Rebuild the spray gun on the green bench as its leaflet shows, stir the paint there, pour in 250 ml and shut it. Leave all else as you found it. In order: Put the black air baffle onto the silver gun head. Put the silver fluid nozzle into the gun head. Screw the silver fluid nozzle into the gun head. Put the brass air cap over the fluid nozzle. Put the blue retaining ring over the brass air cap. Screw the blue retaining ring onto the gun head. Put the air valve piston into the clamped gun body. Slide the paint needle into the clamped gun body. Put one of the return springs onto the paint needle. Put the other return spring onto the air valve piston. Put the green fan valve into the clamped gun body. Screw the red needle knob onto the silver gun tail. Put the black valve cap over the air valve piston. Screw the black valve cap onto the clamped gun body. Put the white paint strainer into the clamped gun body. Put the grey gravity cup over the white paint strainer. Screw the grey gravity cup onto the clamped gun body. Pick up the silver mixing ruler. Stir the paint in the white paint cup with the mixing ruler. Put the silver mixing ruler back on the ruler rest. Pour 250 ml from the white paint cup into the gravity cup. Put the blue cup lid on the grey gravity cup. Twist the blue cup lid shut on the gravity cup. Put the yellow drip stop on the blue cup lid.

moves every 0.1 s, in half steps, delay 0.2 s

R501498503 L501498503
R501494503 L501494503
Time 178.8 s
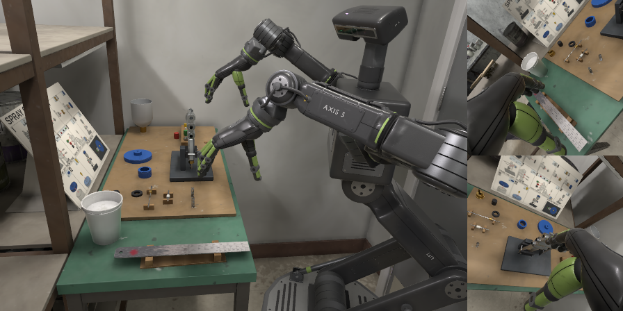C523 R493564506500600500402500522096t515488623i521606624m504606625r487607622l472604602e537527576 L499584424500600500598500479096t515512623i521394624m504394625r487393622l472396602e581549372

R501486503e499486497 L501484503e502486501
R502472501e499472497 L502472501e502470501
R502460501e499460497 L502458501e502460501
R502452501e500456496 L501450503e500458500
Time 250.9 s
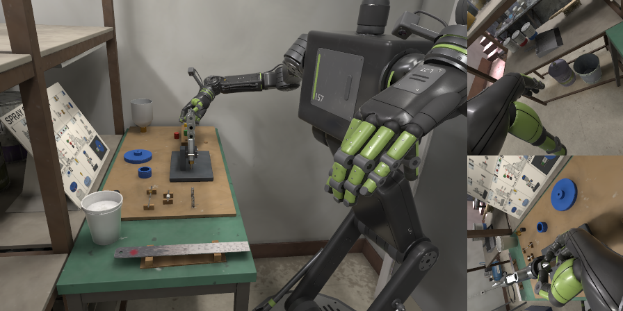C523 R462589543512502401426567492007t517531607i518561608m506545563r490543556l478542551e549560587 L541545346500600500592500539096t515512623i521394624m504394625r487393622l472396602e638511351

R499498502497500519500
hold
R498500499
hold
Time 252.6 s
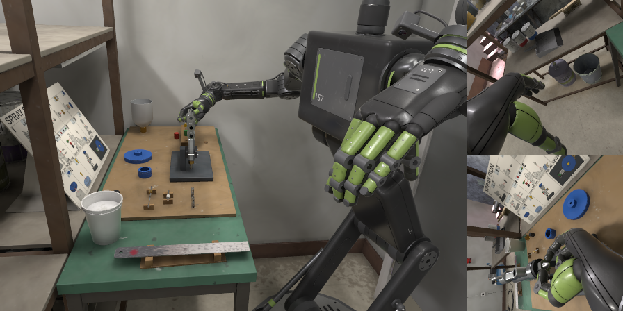C523 R462590542512501401415552490007t518531607i518561608m506545563r490543556l478542551e552567583 L541545346500600500592500539096t515512623i521394624m504394625r487393622l472396602e638511351

R498498495
R500498496
R500500496
R500500496
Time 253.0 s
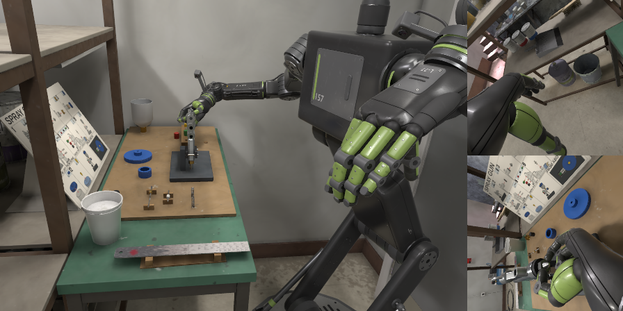C523 R462590541512501401415552490007t518531607i518561608m506545563r490543556l478542551e552568583 L541545346500600500592500539096t515512623i521394624m504394625r487393622l472396602e638511351

hold
R498498499
hold
hold
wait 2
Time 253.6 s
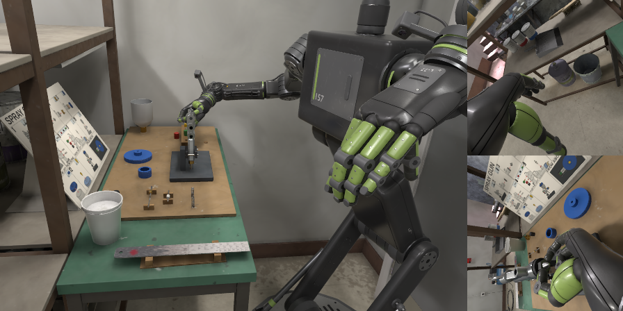C523 R462590541512501401415552490007t518531607i518561608m506545563r490543556l478542551e552568583 L541545346500600500592500539096t515512623i521394624m504394625r487393622l472396602e638511351

hold
R498500499502500492500
R498500499503500479500
R501500498505500471500
R501500498505500467500
R498500499504500473500
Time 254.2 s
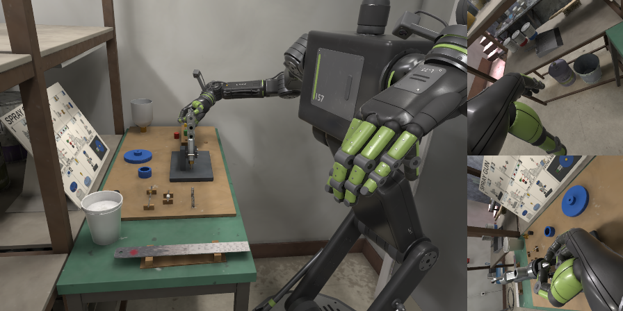C523 R462590541512501401419558491007t518531607i518561608m506545563r490543556l478542551e551566584 L541545346500600500592500539096t515512623i521394624m504394625r487393622l472396602e638511351

R497500501502500487500
R498498499500500500500
hold
hold
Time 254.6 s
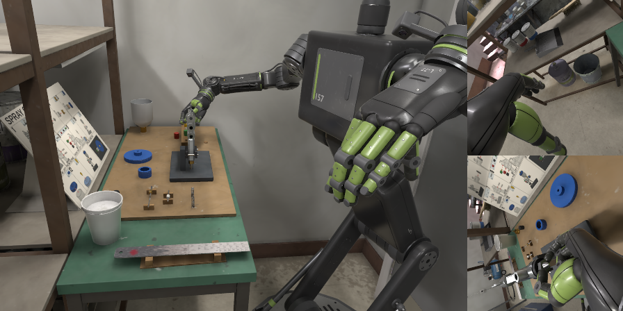C523 R462590541512502401431572493007t518531607i518561608m506545563r490543556l478542551e549560587 L541545346500600500592500539096t515512623i521394624m504394625r487393622l472396602e638511351

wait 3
Rt500506498i501495498
R498500499499500497500t500501499i500501499m500500502r500500501l500500501
Rt501498500i500505500r500499502l500499502
Rt498498500i502504500m500500503r500499503
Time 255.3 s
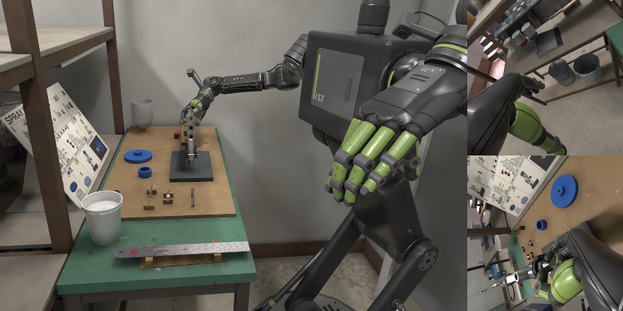C523 R462590541512502401430571492007t518531607i518561608m506545563r490543556l478542551e549560587 L541545346500600500592500539096t515512623i521394624m504394625r487393622l472396602e638511351

R498500499t494499500i506502500l501499502
Rt490501500i510498500m500500502r500500502
Rt489502500i510496500m500500502l501500502
Rt493503500i505496500r500500501
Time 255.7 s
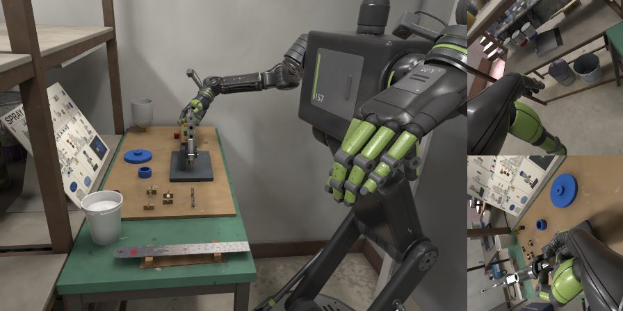C523 R462590541512501401430571492011t514529607i522565608m506545566r490542559l478540553e549560587 L541545346500600500592500539096t515512623i521394624m504394625r487393622l472396602e638511351

Rt500505499i500494499m500500502r500500501
Rt504508498i496493498
Rt505508498i495492498
Rt505505499i496495498r500500501l500500501
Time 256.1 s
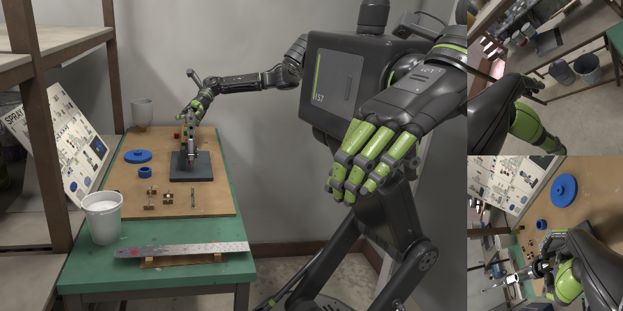C523 R462590541512501401430571492004t507533607i529559607m506545568r490542561l479540555e549560587 L541545346500600500592500539096t515512623i521394624m504394625r487393622l472396602e638511351

Rt506505498
Rt507505498i496495497
Rt507505497i495495497
Rt508505497i494495497
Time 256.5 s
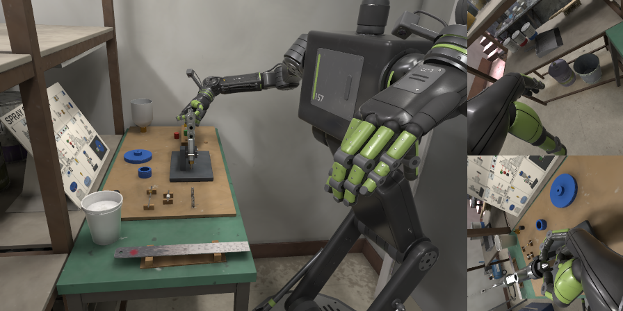C523 R462590541512501401430571492003t508533607i527559608m506545569r490542561l478540556e549560587 L541545346500600500592500539096t515512623i521394624m504394625r487393622l472396602e638511351

Rt508505497i495494497m500500501
Rt507505496i496494496
Rt506506497
Rt504506497i499494497
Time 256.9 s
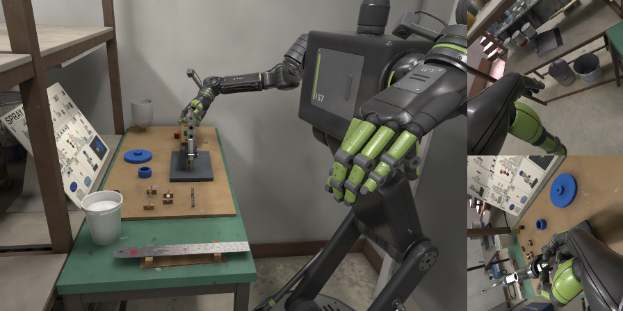C523 R462590541512501401430571492006t516532608i521561609m506545569r490542562l478540556e549560587 L541545346500600500592500539096t515512623i521394624m504394625r487393622l472396602e638511351

Rt502499499i499501499
Rt502497499i499504499
Rt500497500
Rt496499500i504503500
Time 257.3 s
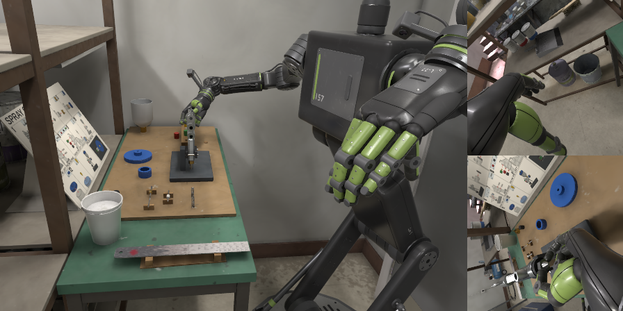C523 R462590541512501401430571492008t519530607i518562608m506545569r490542562l478540556e549560587 L541545346500600500592500539096t515512623i521394624m504394625r487393622l472396602e638511351

Rt490501500i508500500
Rt487502500i511497500
Rt490503500i508495500
Rt497505500i503494500
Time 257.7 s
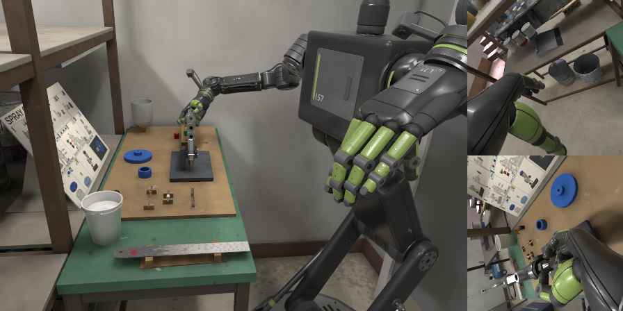C523 R462590541512501401430571492011t513529607i524565608m506545569r490542562l478540556e549560587 L541545346500600500592500539096t515512623i521394624m504394625r487393622l472396602e638511351

Rt503507499i498493499
Rt505508498i495492498
Rt506506499
Rt506505498
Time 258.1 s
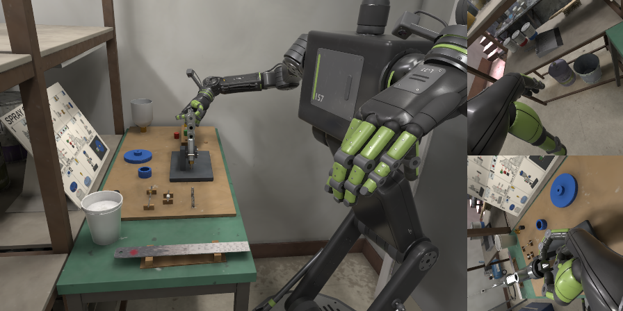C523 R462590541512501401430571492003t507533607i529559608m506545569r490542562l478540556e549560587 L541545346500600500592500539096t515512623i521394624m504394625r487393622l472396602e638511351

Rt506505498i496495497
Rt506505497i495495497
Rt507505497i494496497
Rt508505497i495495497
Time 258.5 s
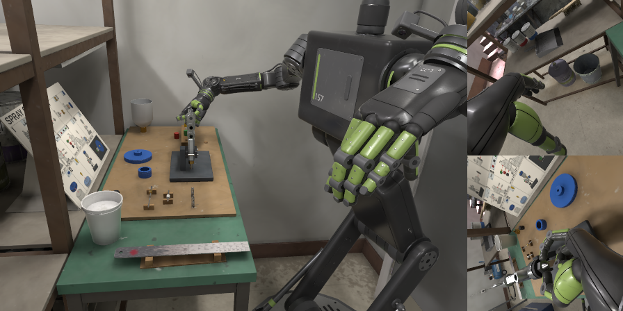C523 R462590541512501401430571492004t510533608i527559609m506545569r490542562l478540556e549560587 L541545346500600500592500539096t515512623i521394624m504394625r487393622l472396602e638511351

Rt507505496i495494496
Rt506506496
Rt505506497
Rt502499499i499500499
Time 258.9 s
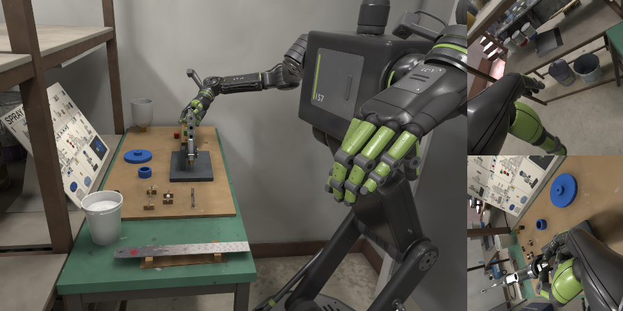C523 R462590541512501401430571492006t517532608i519561609m506545569r490542562l478540556e549560587 L541545346500600500592500539096t515512623i521394624m504394625r487393622l472396602e638511351

Rt502498499i500503499
Rt501498499i499505499
Rt498498500i502503500
Rt492500500i506501500
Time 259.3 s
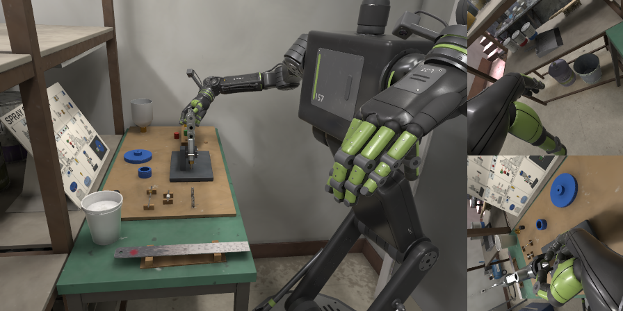C523 R462590541512501401430571492008t519530607i518562608m506545569r490542562l478540556e549560587 L541545346500600500592500539096t515512623i521394624m504394625r487393622l472396602e638511351

Rt488501500i511497500
Rt488503500i510496500
Rt494504500i505495500
Rt500506499i499494499
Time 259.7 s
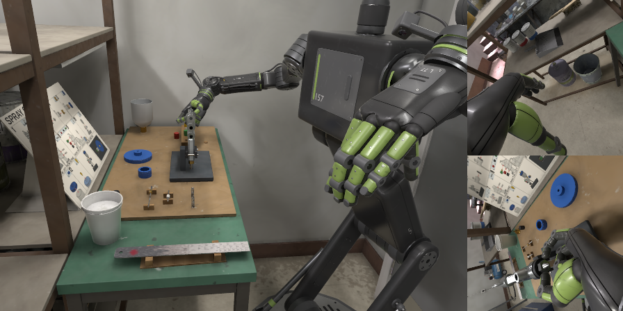C523 R462590541512501401430571492010t510529607i526564608m506545569r490542562l478540556e549560587 L541545346500600500592500539096t515512623i521394624m504394625r487393622l472396602e638511351

Rt505508499i496492498
Rt506506499i495493498
hold
Rt506505498i496495497
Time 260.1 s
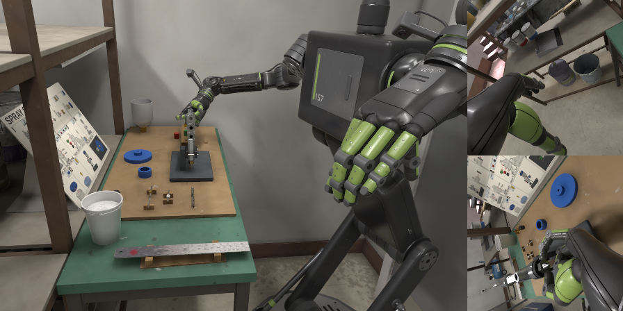C523 R462590541512501401430571492002t507534607i528558608m506545569r490542562l478540556e549560587 L541545346500600500592500539096t515512623i521394624m504394625r487393622l472396602e638511351

Rt507505498i496495497
R500498496t507505497i495495497
Rt508505497i495495497
Rt508505496i495494496
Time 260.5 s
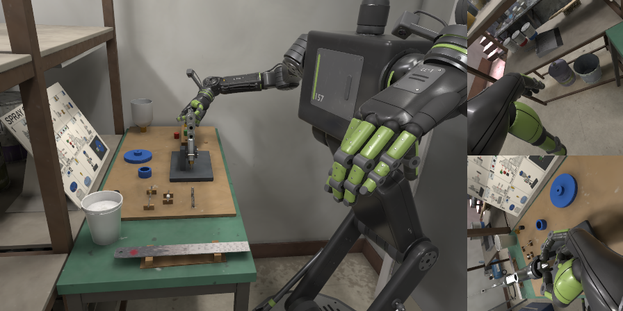C523 R462590541512501401430571492005t510533608i525560609m506545569r490542562l478540556e549560587 L541545346500600500592500539096t515512623i521394624m504394625r487393622l472396602e638511351

Rt507506496
Rt506506497i498493497
Rt503499499i499499499
Rt502499499i499502499
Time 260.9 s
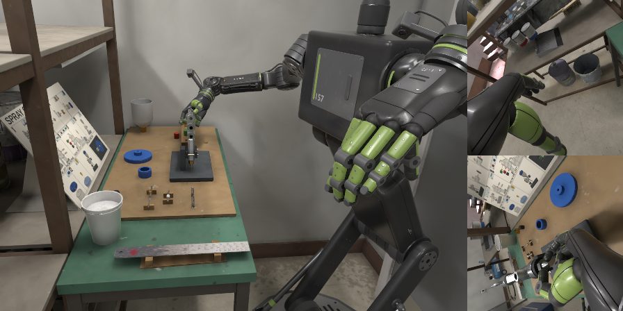C523 R462590541512501401430571492006t517532607i519561608m506545569r490542562l478540556e549560587 L541545346500600500592500539096t515512623i521394624m504394625r487393622l472396602e638511351

Rt502498499i500505499
Rt500498500i500504500
Rt495499500i505502500
Rt489501500i509498500
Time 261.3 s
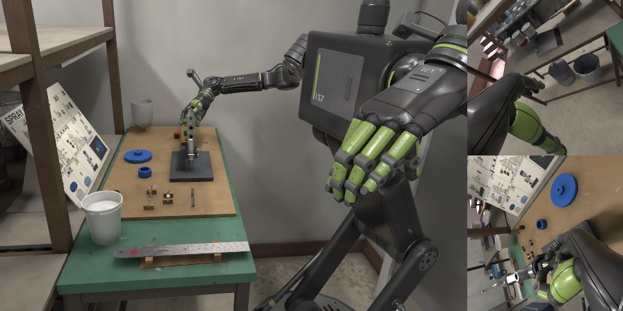C523 R462589541512501401430571492010t520529607i518564607m506545569r490542562l478540556e549560587 L541545346500600500592500539096t515512623i521394624m504394625r487393622l472396602e638511351

Rt487502500i511496500
Rt491503500i507495500
Rt498505499i502494499
Rt504507499i497493499
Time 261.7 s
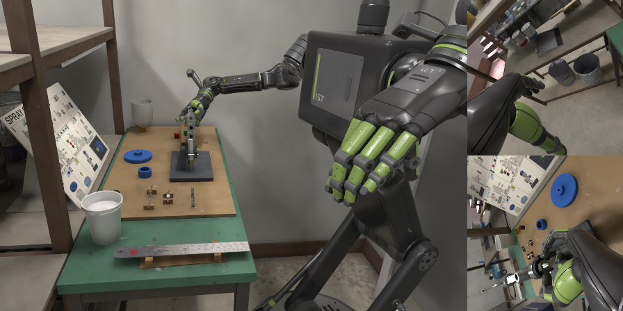C523 R462590541512501401430571492009t508530607i528563608m506545569r490542562l478540556e549560587 L541545346500600500592500539096t515512623i521394624m504394625r487393622l472396602e638511351

Rt505508498i495492498
Rt506506499i496494498
Ri496495497
Rt506505498i495495497
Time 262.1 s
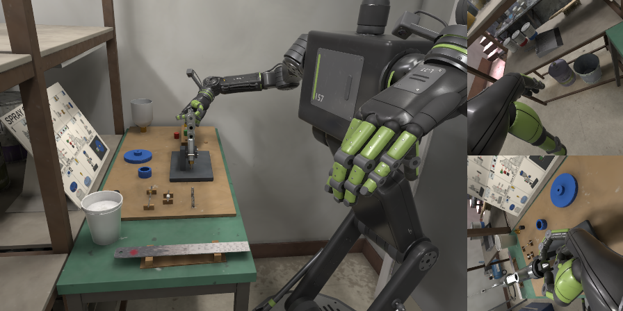C523 R462590541512501401430571492003t507534607i528558608m506545569r490542562l478540556e549560587 L541545346500600500592500539096t515512623i521394624m504394625r487393622l472396602e638511351

Rt507504498i495495497
Rt508505497i495495497
Rt508505497i495495497
Rt507505496i495494496
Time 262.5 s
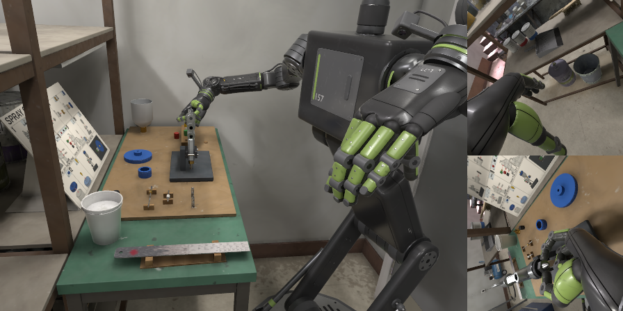C523 R462590541512501401430571492005t511533608i525560609m506545569r490542562l478540556e549560587 L541545346500600500592500539096t515512623i521394624m504394625r487393622l472396602e638511351

Rt506506497
Rt505506497i499493497
Rt502499499i499500499
Rt502498499i500504499
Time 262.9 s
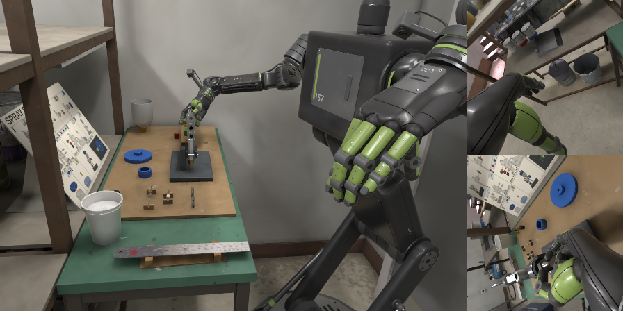C523 R462590541512501401430571492007t518531607i518561608m506545569r490542562l478540556e549560587 L541545346500600500592500539096t515512623i521394624m504394625r487393622l472396602e638511351

Rt501498499
Rt497499500i503503500
Rt491500500i507500500
Rt487502500i510497500
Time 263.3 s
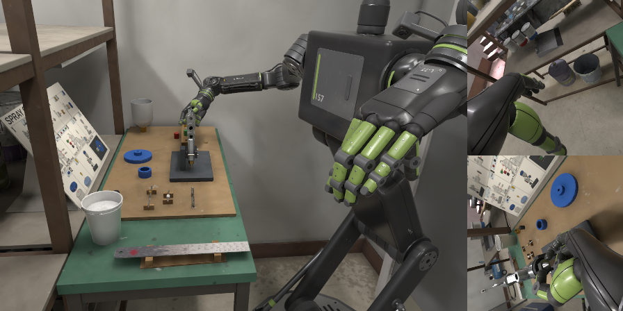C523 R462589541512501401430571492011t520529607i518565608m506545569r490542562l478540556e549560587 L541545346500600500592500539096t515512623i521394624m504394625r487393622l472396602e638511351

Rt489502500i509496500
Rt495504500i504495500
Rt502506499i499493499
Rt505508499i495492498
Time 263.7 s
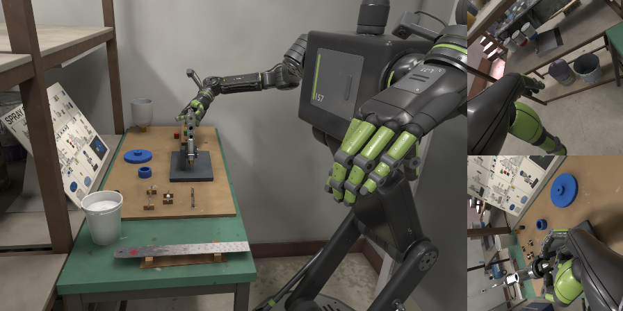C523 R462590541512501401430571492008t506531607i529562608m506545569r490542562l478540556e549560587 L541545346500600500592500539096t515512623i521394624m504394625r487393622l472396602e638511351

Rt506506499
hold
Rt506505498i496495497
Rt507505498i496495497
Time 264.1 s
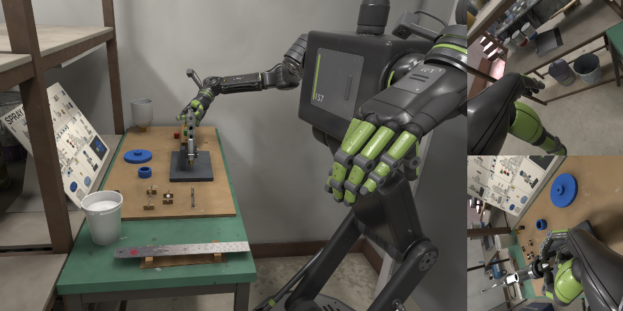C523 R462590541512501401430571492003t508534608i527559608m506545569r490542562l478540556e549560587 L541545346500600500592500539096t515512623i521394624m504394625r487393622l472396602e638511351

Rt508505497i495495497
Rt508505497i495495497
Rt508505497i495494497
Rt507506496
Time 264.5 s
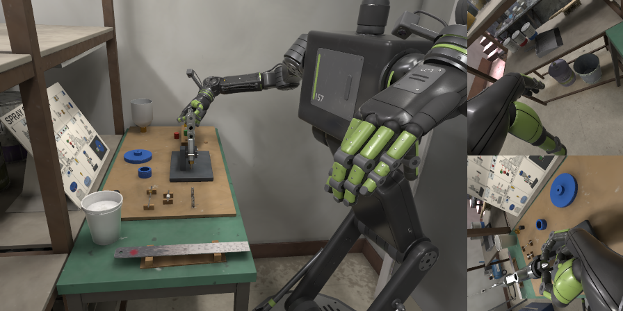C523 R462590541512501401430571492005t512532608i524561609m506545569r490542562l478540556e549560587 L541545346500600500592500539096t515512623i521394624m504394625r487393622l472396602e638511351

Ri498493497
Rt503500499i499499499
Rt503499499i499502499
Rt502498499i499504499
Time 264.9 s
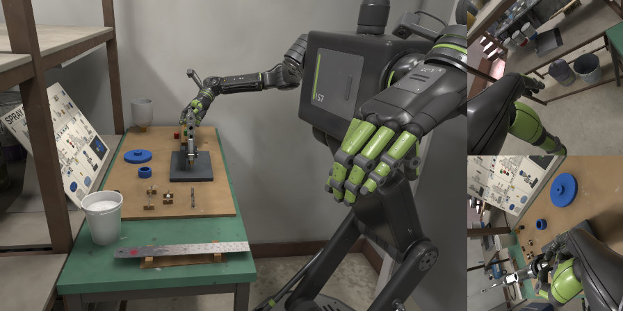C523 R462590541512501401430571492007t518531608i518561609m506545569r490542562l478540556e549560587 L541545346500600500592500539096t515512623i521394624m504394625r487393622l472396602e638511351

Rt499498499i501503499
Rt494499500i506501500
Rt489501500i510498500
Rt488502500i510496500
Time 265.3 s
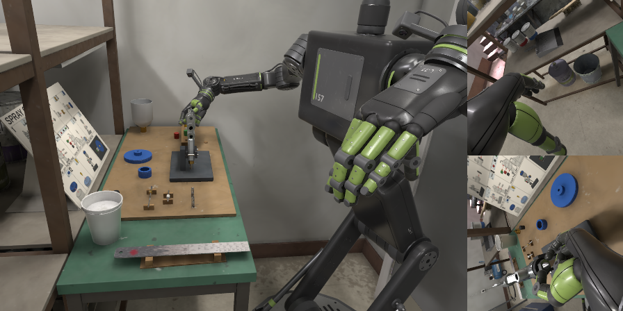C523 R462589541512501401430571492011t519529607i518565608m506545569r490542562l478540556e549560587 L541545346500600500592500539096t515512623i521394624m504394625r487393622l472396602e638511351

Rt493503500i506495500
Rt499505499i500494499
Rt504508499i497493498
Rt505508498i495493498
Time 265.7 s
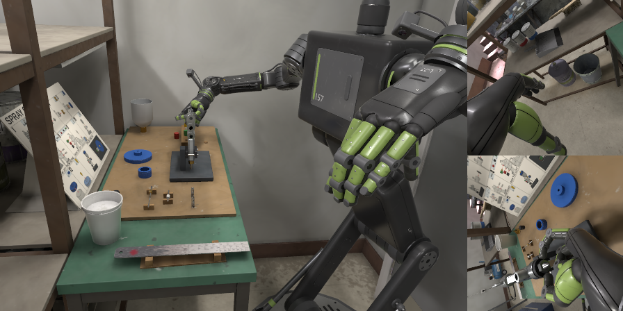C523 R462590541512501401430571492006t507531607i530560608m506545569r490542562l478540556e549560587 L541545346500600500592500539096t515512623i521394624m504394625r487393622l472396602e638511351

Rt505506499
Rt506505498i496495498
Rt506505498i496495497
Rt507505497i495495497
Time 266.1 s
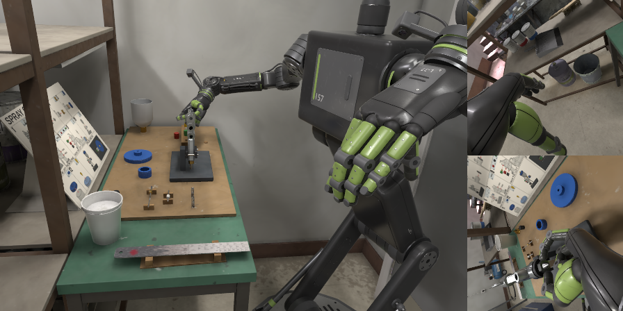C523 R462590541512501401430571492003t508533608i527559608m506545569r490542562l478540556e549560587 L541545346500600500592500539096t515512623i521394624m504394625r487393622l472396602e638511351

Rt508505497i495495497
Rt508505497i495495497
Rt508505497i496495497
Rt508505497
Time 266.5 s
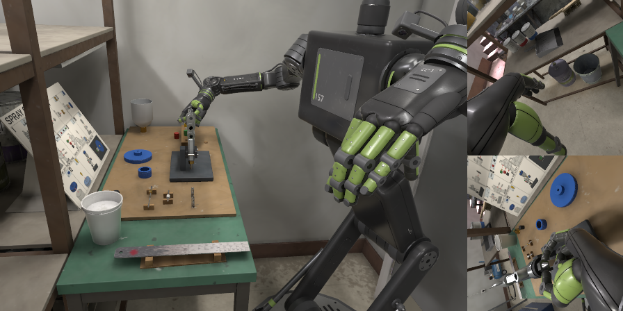C523 R462590541512501401430571492005t511533607i523560609m506545569r490542562l478540556e549560587 L541545346500600500592500539096t515512623i521394624m504394625r487393622l472396602e638511351

hold
Rt504499499i500501499
Rt503498499i499504499
Rt501497499
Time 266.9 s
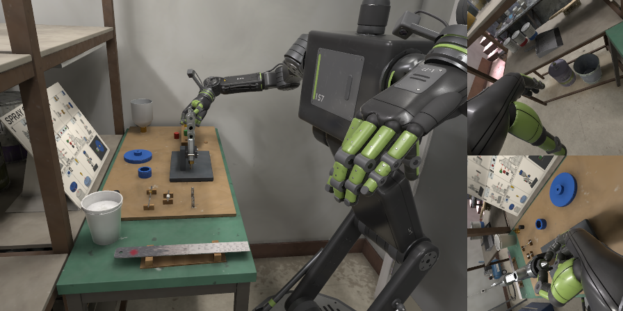C523 R463590541512501401431572492007t518531608i518561609m506545569r490542562l478540556e549560587 L541545346500600500592500539096t515512623i521394624m504394625r487393622l472396602e638511351

Rt497499499i504502500
Rt491501500i509499500
Rt488502500i511497500
Rt490503500i508495500
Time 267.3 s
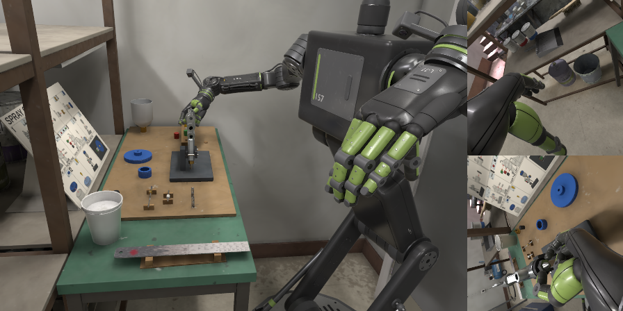C523 R462589541512501401430571492012t518528607i518565608m506545569r490542562l478540556e549560587 L541545346500600500592500539096t515512623i521394624m504394625r487393622l472396602e638511351

Rt496505499i502495499
Rt502507499i497493498
Rt505508499i495492498
Rt506505499
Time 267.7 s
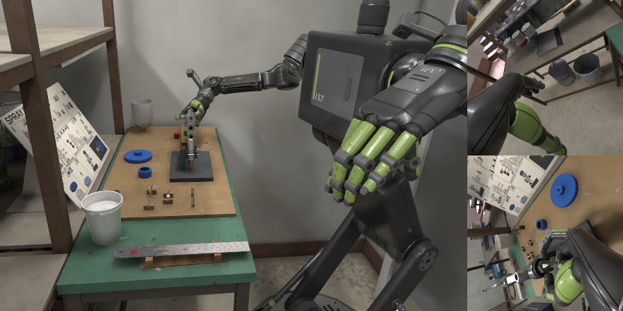C523 R462590541512501401430571492004t506533607i529560607m506545569r490542562l478540556e549560587 L541545346500600500592500539096t515512623i521394624m504394625r487393622l472396602e638511351

Ri497495498
Rt506504498i496496497
Rt507504497
Rt507504497i495496497
